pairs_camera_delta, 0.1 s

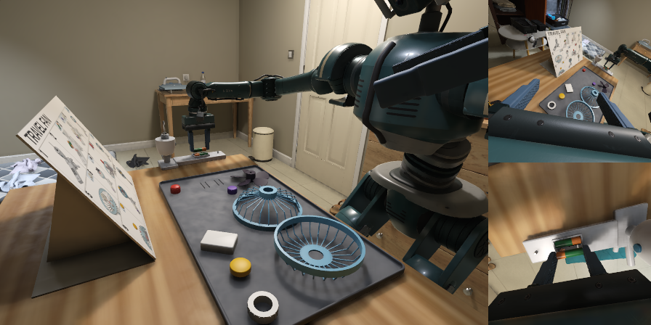R -167 -57 1009, -1 93 36, -89 16 -43, 49. L 142 -76 241, -74 21 63, 54 -38 76, 110. Base. Camera 362, 2 -93 -36

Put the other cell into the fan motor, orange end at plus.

R: position x=+0 y=+8 z=+4 rotation rx=+0.0 ry=+0.0 rz=+0.1 grip=-5 | L: position x=+0 y=+0 z=+0 | base forward=+0 left=+0 turn_left=+0.0
